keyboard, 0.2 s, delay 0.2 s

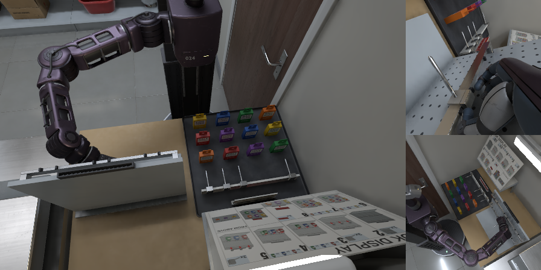R -231 716 205, 8 90 -44, 99 -1 16, 18, tips 13 18 91, 14 61 92, 5 37 62, -9 34 55, -17 32 52. Base. Camera 1768, 3 89 46, 100 -4 0

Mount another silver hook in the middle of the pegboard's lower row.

> a2 r17 w18 z3 little -1 1 -1
